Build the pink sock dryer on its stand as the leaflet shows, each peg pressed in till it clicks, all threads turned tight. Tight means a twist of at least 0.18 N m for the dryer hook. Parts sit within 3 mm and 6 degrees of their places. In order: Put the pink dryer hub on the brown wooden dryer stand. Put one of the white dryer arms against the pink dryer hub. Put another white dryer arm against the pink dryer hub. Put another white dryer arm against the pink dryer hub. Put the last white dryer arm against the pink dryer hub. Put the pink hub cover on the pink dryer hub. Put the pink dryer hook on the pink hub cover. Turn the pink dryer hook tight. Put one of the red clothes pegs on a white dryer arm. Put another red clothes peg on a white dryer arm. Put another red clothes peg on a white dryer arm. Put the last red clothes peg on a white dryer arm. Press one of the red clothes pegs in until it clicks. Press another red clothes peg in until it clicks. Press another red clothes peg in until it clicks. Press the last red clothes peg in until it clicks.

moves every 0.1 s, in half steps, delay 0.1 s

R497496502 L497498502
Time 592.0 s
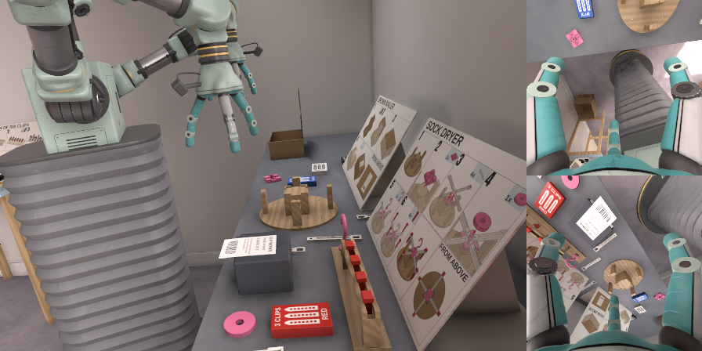C518 R477540423500600500470500596142t500418647i571541647m429541647e428463376 L476526522500600500530500404142t500582647i571459647m429459647e439478581

hold
hold
hold
R497498500
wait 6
R494496499
R494496495500502500500
R495496489499506498500
R493496483500508497500
R491494477500512497500
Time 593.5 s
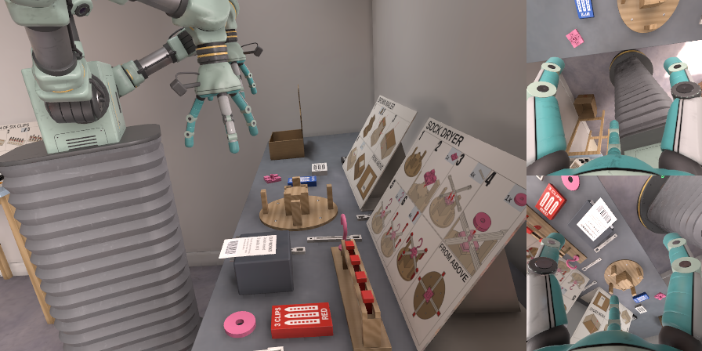C518 R477540422500600500472500596142t500418647i571541647m429541647e427463375 L476526522500600500530500404142t500582647i571459647m429459647e439478581

R489494471502514499500
R487496468502516499500
R485498464503516498500
R482500461503518498500e468530469
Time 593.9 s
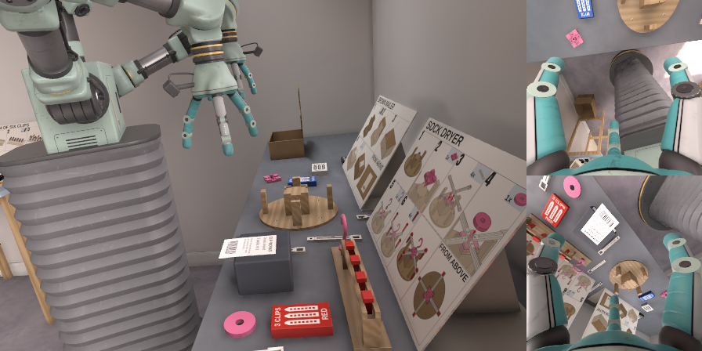C518 R476539417501600501479499598142t500418647i571541647m429541647e423464372 L476526522500600500530500404142t500582647i571459647m429459647e439478581

R481502459504520499500e467536467
R480506461506522501500e467538467
R478510462506522501500e467544467
R477514465507522500500e469550466
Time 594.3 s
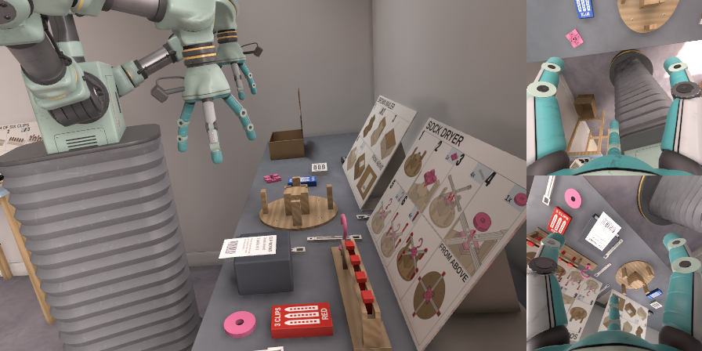C518 R473540411502600504490496599142t500418647i571541647m429541647e417470367 L476526522500600500530500404142t500582647i571459647m429459647e439478581

R475518468508522501500e471556466
R479520473510520503500e474560467
R479524481510520503500e482566471
R481528487511518505500e489572474
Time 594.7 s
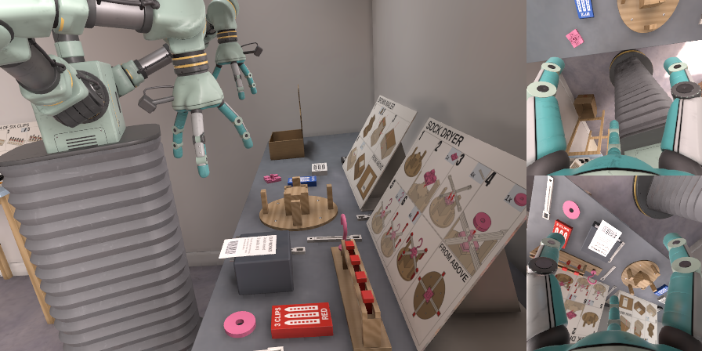C518 R470543406502600509501491600142t500418647i571541647m429541647e412478361 L476525522500600500530500404142t500582647i571459647m429459647e439478581

R484530494511516505500e496574476
R486532500509514506500e503574480
R490530510509512506500e514576485
R492530516509510506500e519576489
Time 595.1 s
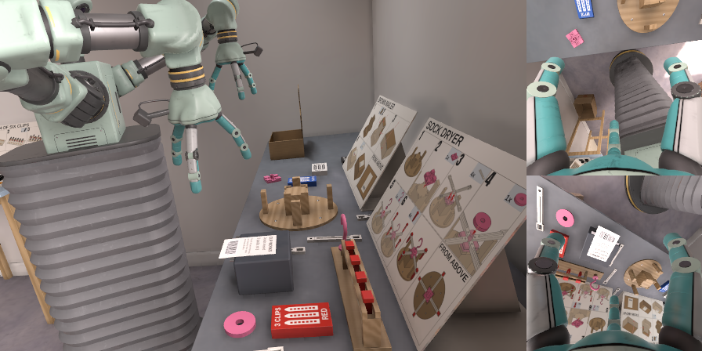C518 R468548405500599514510486598142t500418647i571541647m429541647e409488357 L476525522500600500530500404142t500582647i571459647m429459647e439478581

R496528522507508507500e526574492
R500526527506504505500e532566497
R503522532505502507500e543564502
R507516534e548558505
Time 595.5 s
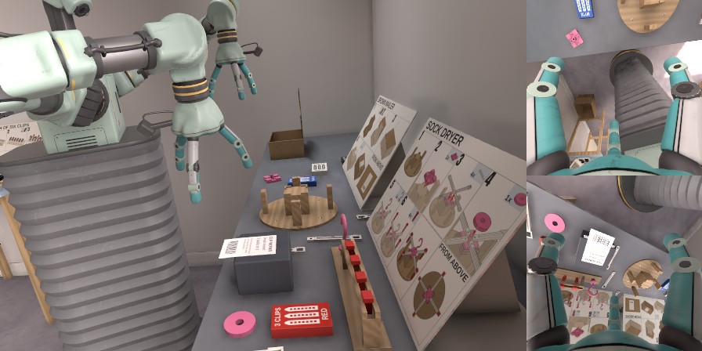C518 R468553408498598519515482597142t500418647i571541647m429541647e412499356 L476526522500600500530500404142t500582647i571459647m429459647e439478581

R509512537501500504500e551546510
R512508538e555536512
R512504538497498502500e556528514
R513498535494498502500
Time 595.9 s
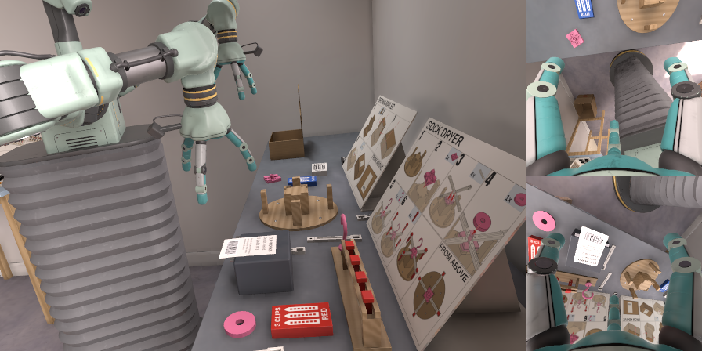C518 R470556414495598520516481597142t500418647i571541647m429541647e418507357 L476526522500600500530500404142t500582647i571459647m429459647e439478581

R513494535493498500500
R515490531492498499500
R514486530490498497500e551500520 Le500502497
R513484525489498498500e545494522
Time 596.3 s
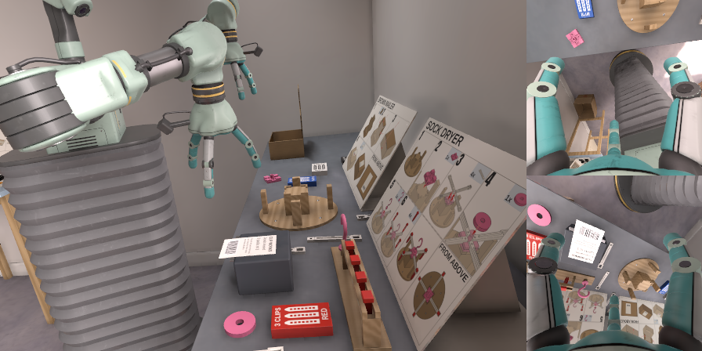C518 R472555419495599516515485598142t500418647i571541647m429541647e426510359 L476526522500600500530500404142t500582647i571459647m429459647e439478581

R513480522488498496500e543486523
R514478520486498498500e543480523
R513478515488500496500e537478521
R511478512488502496500e532480517
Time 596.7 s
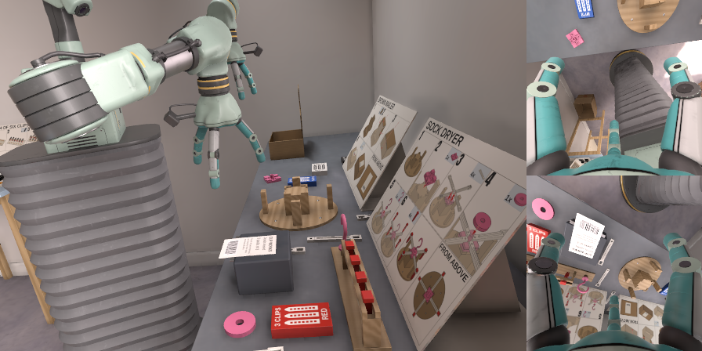C518 R475553422496599510513491599142t500418647i571541647m429541647e433509362 L476526522500600500530500404142t500582647i571459647m429459647e439478581

R509480509489502495500e526480516
R506480508489502495500e522480514
R505482507490500497500
R503484505492500496500
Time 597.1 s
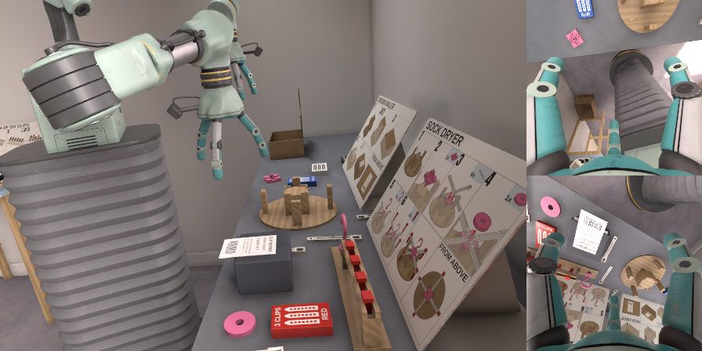C518 R476550423498600504514496599142t500418647i571541647m429541647e437506364 L476526522500600500530500404142t500582647i571459647m429459647e439478581

R502486503493500497500
R501488502
hold
hold
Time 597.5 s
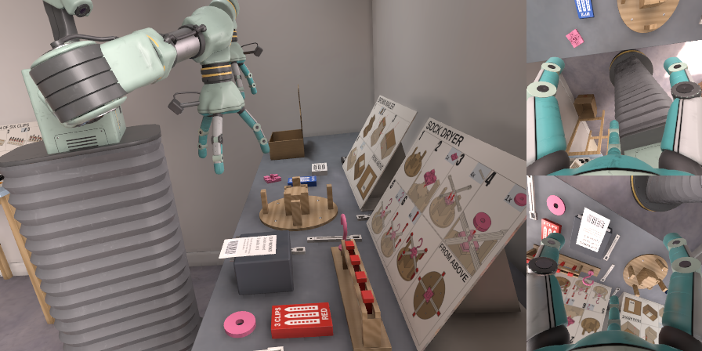C518 R477548423499600501514499599142t500418647i571541647m429541647e439504366 L476526522500600500530500404142t500582647i571459647m429459647e439479581

R498496501499500498500
hold
hold
hold
hold
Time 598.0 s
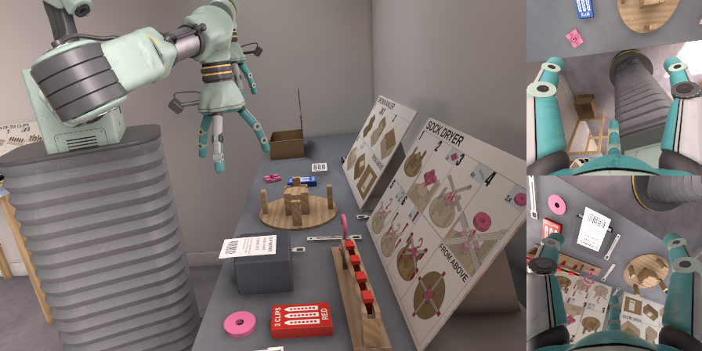C518 R477548423500600500514500599142t500418647i571541647m429541647e439504366 L476526522500600500530500404142t500582647i571459647m429459647e439479581

R497496502
R495494503
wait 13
Rt500508500i493496500m507496500 L499506506t500492500i493504500m507504500
Rt500512500i490494500m510494500 L501514509500498500500t500488500i489506500m511506500
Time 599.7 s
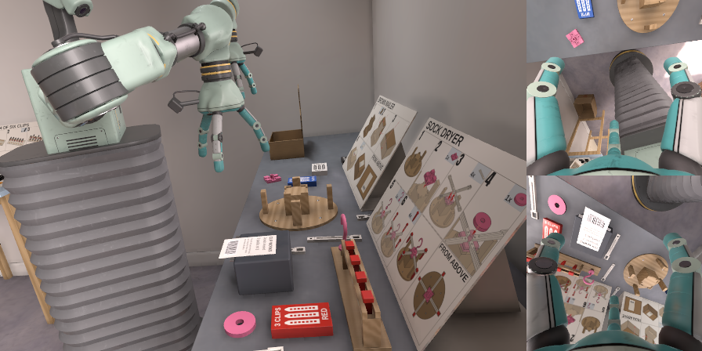C518 R477548423500600500514500599142t500418647i571541647m429541647e439503366 L476526522500600500530500404142t500582647i571459647m429459647e439479581

Rt500511500i490494500m510494500 L504526517t500489500i490506500m510506500
Rt500508499i491495499m509495499 L507536524500496500500t500491500i491505500m509505500
Rt500506500i491495500m509495500 L511548529t500494500i490506500m510506500
Rt500505500i491495500m509495500 L513558535499494498500t500495500i490506500m510506500
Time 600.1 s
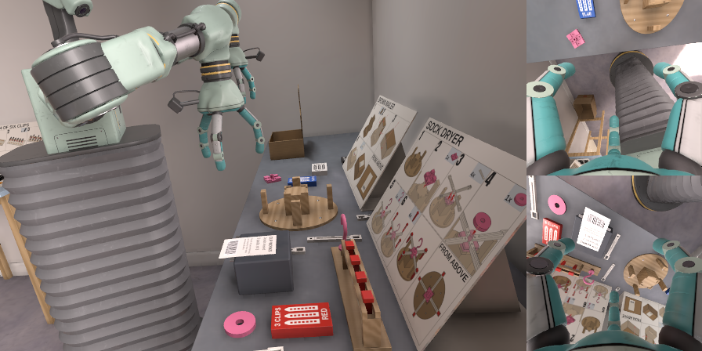C518 R477548423500600500514500599117t500432647i557533647m443533647e439503366 L478530524500600500531500405118t500567647i558467647m442467647e439481582

Rt500506500i490494500m510494500 L515566538t500495500i491505500m509505500
Rt500507500i490494500m510494500 L517572542500494500500t500493500i490506500m510506500
Rt500508500i490494500m510494500 L519576545500494500500t500492500i490506500m510506500
Rt500508500i490494498m510494498 L519578545500492500500t500492500i490506499m510506499
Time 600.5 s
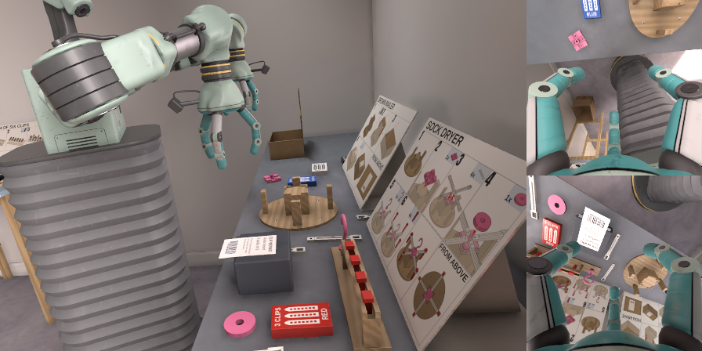C518 R477548423500600500514500599094t500440647i546526647m454526647e439503366 L480540530500600500533500406094t500560647i546474647m454474647e440488587

Rt500508500i490494494m510494494 L521580547t500492500i490506494m510506494
Rt500508500i490494490m510494490 L518580546500494500500t500491500i490506490m510506490
Rt500509500i489494488m511494488 L519580548500494497500t500492499i489506487m511506487
Rt500511495i490494492m510494492 L518580546500492500500t500489495i490506491m510506491
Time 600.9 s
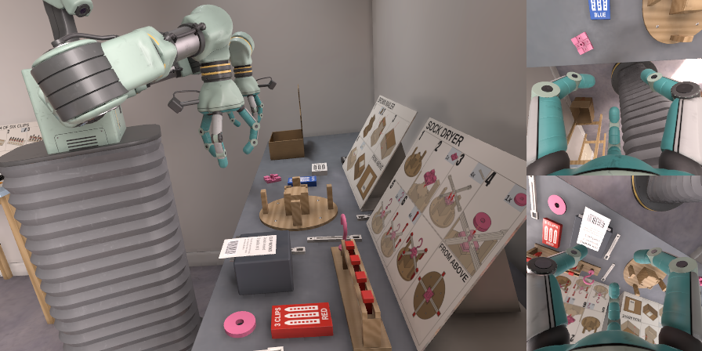C518 R477548423500600500514500599067t500450647i532518639m468518639e439503366 L484553537499600500537500407066t500549647i532482639m468482639e439496591

Rt500512491i496498495m504498495 L519580545500492500500t500488490i490505495m510505495
Rt500511488i497499498m503499498 L521578547500492500500t500488489i491505499m509505499
Rt500512490i497498499m503498499 L521580547t500488491i495503500m505503500
Rt500510494 L521580547500494497500t500491495i496502500m504502500e496562515
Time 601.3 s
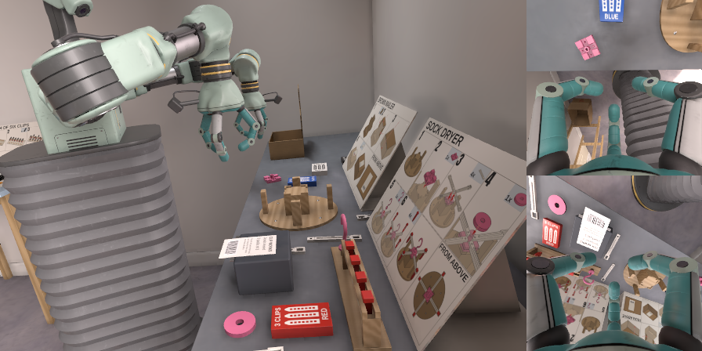C518 R477548423500600500514500599046t500465636i525515632m475515632e439503366 L488566544499600500541500409039t500534636i521488633m479488633e439504595

Rt500505501i493496497m507496497 L519580545500494497500t500493498
Rt500494503i499500500m501500500 L518580546499492498500t500495499
Rt500498499 L518578546500492500500t500495500
Rt500501498 L517578545
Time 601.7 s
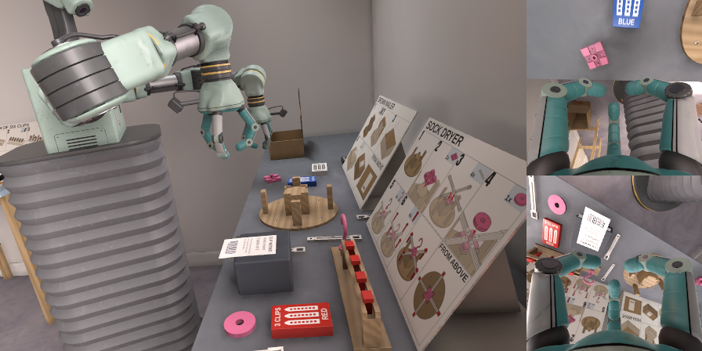C518 R477548423500600500514500599037t500469635i521512631m479512631e439503366 L491578551500600500544500410029t500525633i518489633m482489633e438513597

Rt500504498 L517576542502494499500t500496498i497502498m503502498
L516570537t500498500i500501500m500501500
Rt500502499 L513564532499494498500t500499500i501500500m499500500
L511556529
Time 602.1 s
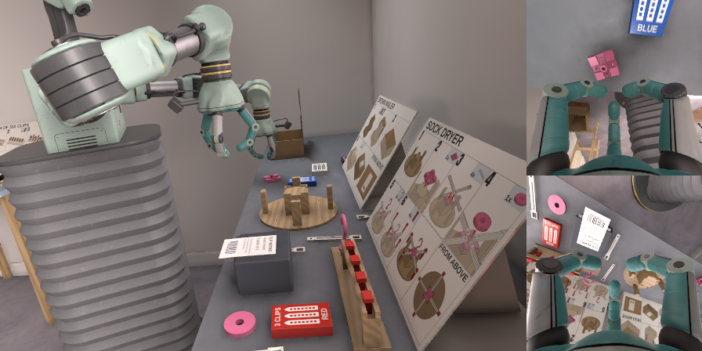C518 R477548423500600500514500599037t500472633i522513632m478513632e439503366 L494590557500600500546500411024t500521632i517490632m483490632e437520597

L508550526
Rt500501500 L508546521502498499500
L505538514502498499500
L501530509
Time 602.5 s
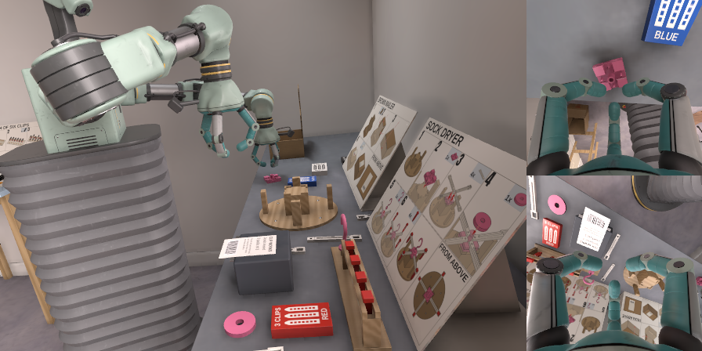C518 R477548423500600500514500599037t500473632i522513632m478513632e439503366 L496599561500600500548500412026t500521633i518490632m482490632e436525597

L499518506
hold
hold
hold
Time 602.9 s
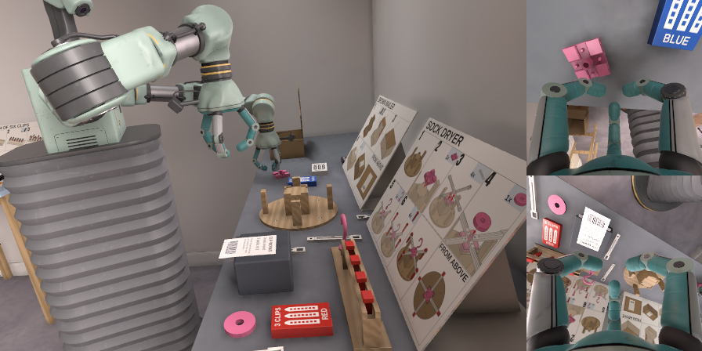C518 R477548423500600500514500599036t500474632i522513632m478513632e439503366 L496602562500600500549500413026t500521633i518490632m482490632e436528596

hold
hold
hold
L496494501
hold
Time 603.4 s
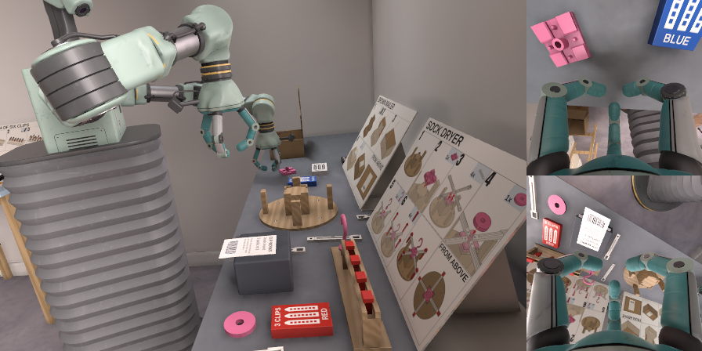C518 R477548423500600500514500599036t500474632i522513632m478513632e439503366 L496602562500600500549500413026t500521633i518490632m482490632e436528596

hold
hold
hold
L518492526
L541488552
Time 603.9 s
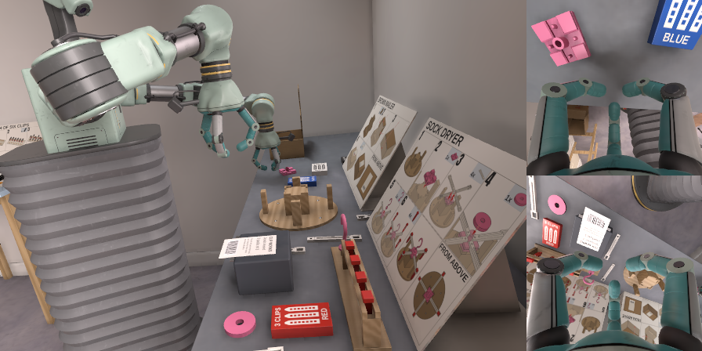C518 R477548423500600500514500599036t500474632i522513632m478513632e439503366 L496602562500600500549500413026t500521633i518490632m482490632e436528597

L566486576
L577490588498498501500
L569498581
L553508565499498498500
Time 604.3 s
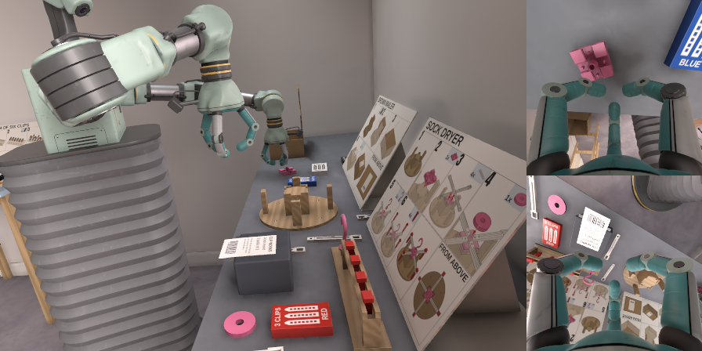C518 R477548423500600500514500599036t500474632i522513632m478513632e439503366 L506600573499600500549500413026t500521633i518490632m482490632e439526593

L532508541
L513506522
R494496502
hold
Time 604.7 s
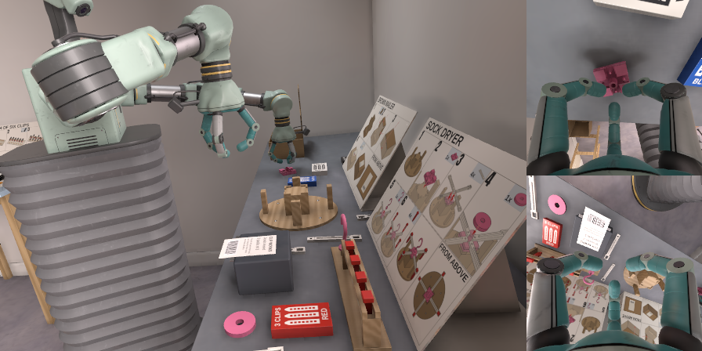C518 R477548423500600500514500599036t500474632i522513632m478513632e439503366 L512602579500600499549499413026t500521633i518490632m482490632e443527585

hold
hold
L497514500
L496532498503500500500
L496544498
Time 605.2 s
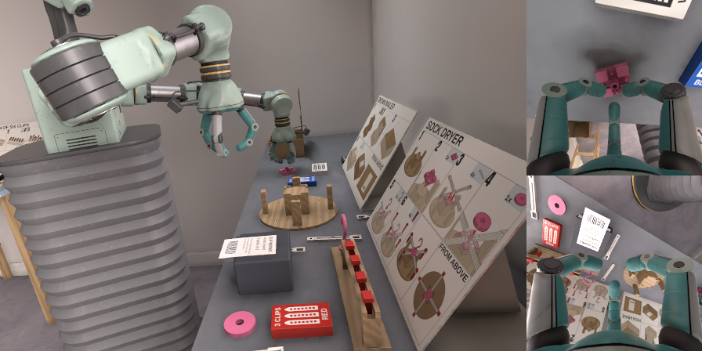C518 R477548423500600500514500599036t500474632i522513632m478513632e439503366 L512602579500600499550499413026t500521633i518490632m482490632e443528584

L494544499
L494528502
hold
L494504502
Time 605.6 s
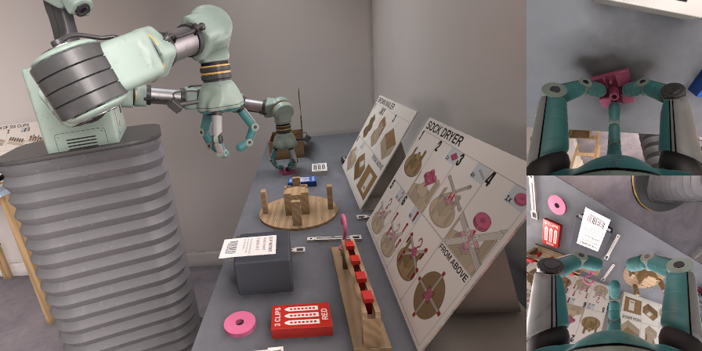C518 R477548423500600500514500599036t500474632i522513632m478513632e439503366 L513609579500600501549501413026t500521633i518490632m482490632e444532580

Lt500496500i497502500m503502500
Li496502500m504502500
Lt500496501i496502500
Lt500497501i496502500m503502501
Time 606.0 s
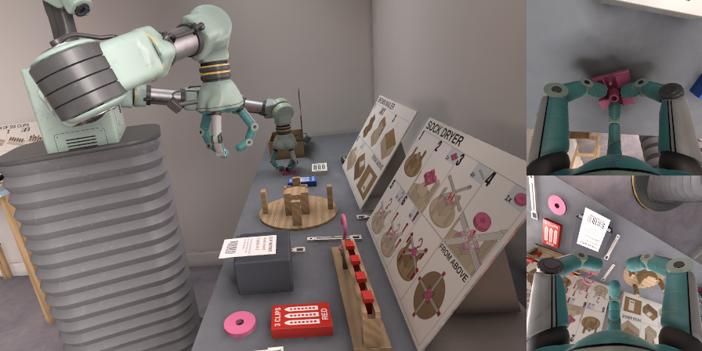C518 R477548423500600500514500599036t500474632i522513632m478513632e439503366 L513610579500600501550500413021t500518632i517491632m484491632e444532579

L493500500t500497501i496502500m503502501
Lt500497501i496502500m504502501
Lt500497501i496502500m504502501
Lt500496501i499500500m499499500
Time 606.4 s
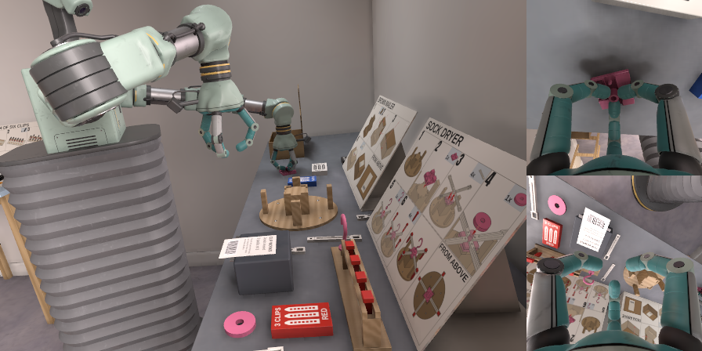C518 R477548423500600500514500599036t500474632i522513632m478513632e439503366 L513609579500600500549500413012t500514632i512493633m487493632e444532579

Lt500501500i499501499m501500499
Lt500499498i496502497m504502497
Lt500498497i494504495m507504496
Li494503497m506504497
hold
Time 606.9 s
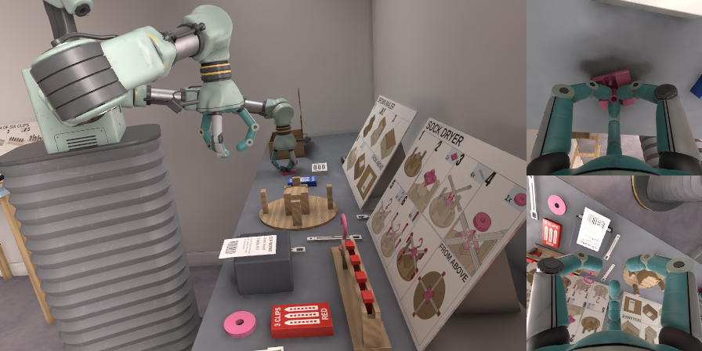C518 R477548423500600500514500599036t500474632i522513632m478513632e439503366 L512610579500600501549501413009t500512631i511494632m489493632e444532580

Lm505503498
hold
Li495502497
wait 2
L496488501
L493474497
L491456487
L486442470
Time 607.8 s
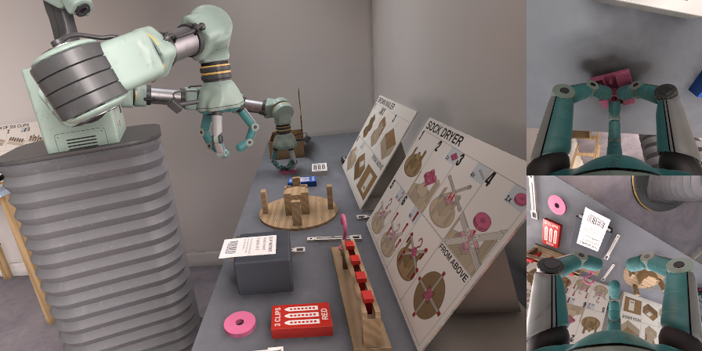C518 R477548423500600500514500599036t500474632i522513632m478513632e439503366 L512608579500600501550501413009t500512632i511494632m488494632e444532580

L477428443
L472418422
L468422413
L468430417e500470507
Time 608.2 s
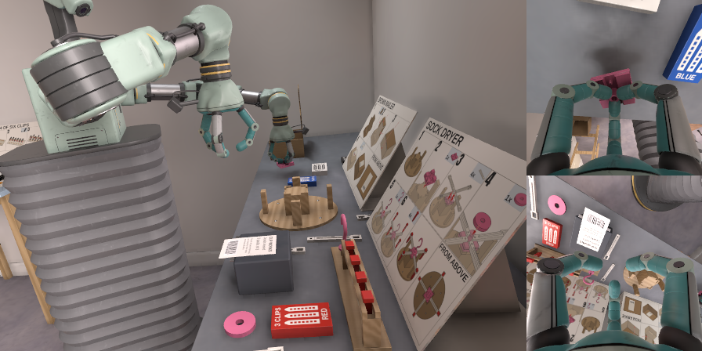C518 R477548423500600500514500599036t500474632i522513632m478513632e439503366 L510598570500600501549501413009t500512632i511494632m488494633e442525587

L471438425e503476498
L473442426498500501500e506478491
L471440418e512472482
L468442410e514468478
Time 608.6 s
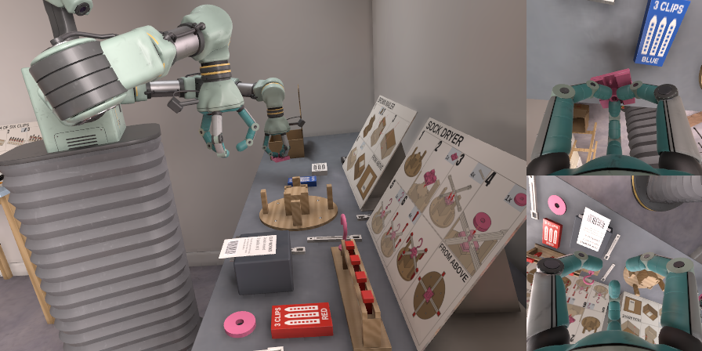C518 R477548423500600500514500599036t500474632i522513632m478513632e439503366 L506588558500600501550501413009t500512632i511494632m488494633e442520588

L470456416
L474474432
L483488458
L491494480
